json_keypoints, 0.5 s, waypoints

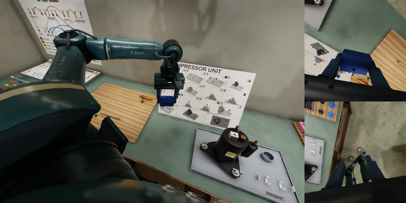R 366 -329 278, -1 0 -100, -57 -82 1, 48. L 410 332 196, 0 1 -100, -75 67 0, 59. Base. Head 48 41. Camera 85 63 553, 50 56 -66, 75 -67 0
{"right": {"points": [367.2, -328.5, 398.0, 385.7, -301.1, 277.8, 346.9, -356.4, 278.2]}, "left": {"points": [409.3, 331.8, 315.7, 380.1, 358.8, 195.8, 439.2, 306.2, 195.6]}, "base": [0.0, 0.0, 0.000], "head": [0.843, 0.720]}

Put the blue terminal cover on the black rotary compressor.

{"right": {"points": [367.2, -328.8, 398.0, 385.7, -301.3, 277.8, 346.9, -356.6, 278.2]}, "left": {"points": [459.1, 149.0, 349.2, 440.3, 176.9, 228.9, 479.2, 119.7, 229.5]}, "base": [-0.1, 0.1, 0.000]}
